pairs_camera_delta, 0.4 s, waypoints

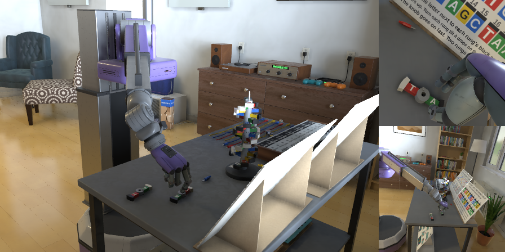R -35 177 1003, 3 92 39, 84 19 -51, 30, tips 14 25 122, 23 70 123, 7 70 123, -9 31 78, -18 32 70. Base. Camera 525, 3 -95 -31

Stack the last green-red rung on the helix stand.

position x=-2 y=+25 z=+9 rotation rx=+0.0 ry=+0.5 rz=+0.2 grip=-11 thumb thumb_x=+1 thumb_y=+6 thumb_z=-1 index index_x=+0 index_y=-3 index_z=+0 middle middle_x=+0 middle_y=-7 middle_z=-1 ring ring_x=+0 ring_y=+0 ring_z=+0 little little_x=+0 little_y=+0 little_z=+1 | base forward=+0 left=+0 turn_left=+0.0
